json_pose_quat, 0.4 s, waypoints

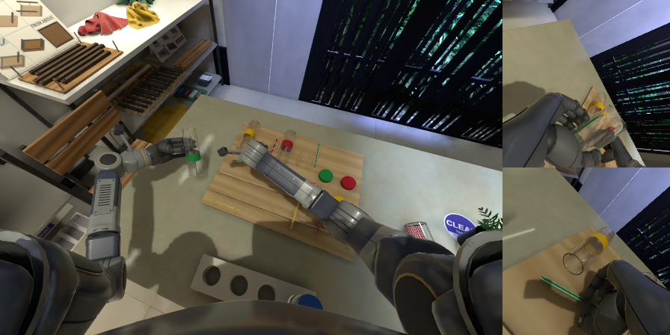R 550 -3 17, 1 0 -100, 100 -10 1, 0, tips 17 38 106, 19 55 108, 7 45 64, -10 42 57, -22 42 52. L 526 210 147, 5 -100 -2, -87 -5 50, 41, tips 15 -18 124, 21 -74 125, 4 -74 125, -13 -75 122, -27 -71 109. Base. Head 0 57. Camera 103 1 669, 54 0 -84, 0 -100 0
{"right": {"position": [0.550, -0.003, 0.017], "rotation": [0.001, 0.741, 0.671, 0.005], "gripper": 0.000, "thumb": [0.017, 0.038, 0.106], "index": [0.019, 0.055, 0.108], "middle": [0.007, 0.045, 0.064], "ring": [-0.010, 0.042, 0.057], "little": [-0.022, 0.042, 0.052]}, "left": {"position": [0.526, 0.210, 0.147], "rotation": [0.598, 0.625, -0.343, 0.365], "gripper": 0.041, "thumb": [0.015, -0.018, 0.124], "index": [0.021, -0.074, 0.125], "middle": [0.004, -0.074, 0.125], "ring": [-0.013, -0.075, 0.122], "little": [-0.027, -0.071, 0.109]}, "base": [0.000, 0.000, 0.000], "head": [0.000, 0.999]}

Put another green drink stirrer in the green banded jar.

{"right": {"position": [0.549, -0.004, 0.037], "rotation": [0.000, 0.742, 0.671, 0.002], "thumb": [0.018, 0.045, 0.103], "index": [0.020, 0.049, 0.105], "middle": [0.007, 0.045, 0.063], "ring": [-0.011, 0.042, 0.056], "little": [-0.021, 0.042, 0.051]}, "left": {"position": [0.526, 0.210, 0.148], "gripper": 0.026, "thumb": [0.016, -0.056, 0.110], "index": [0.021, -0.054, 0.120], "middle": [0.005, -0.062, 0.122], "ring": [-0.012, -0.071, 0.121], "little": [-0.028, -0.069, 0.109]}, "head": [-0.001, 0.997]}
